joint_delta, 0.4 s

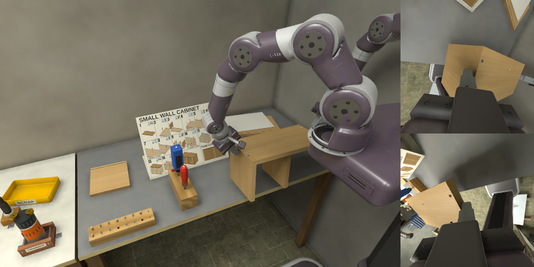R joints 7 31 69 64 55 39 -41, 386 -114 1020, -6 52 -85, -31 -82 -48, 0. L joints 34 38 58 68 53 40 -71, 396 274 1021, 14 -52 -84, 13 -83 53, 0. Torso joints 964. Base. Camera -279 698 1659, 76 -31 -57, -39 -92 -2

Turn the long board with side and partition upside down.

R494509487501492515525500 L496505492505490517522500 B500500500
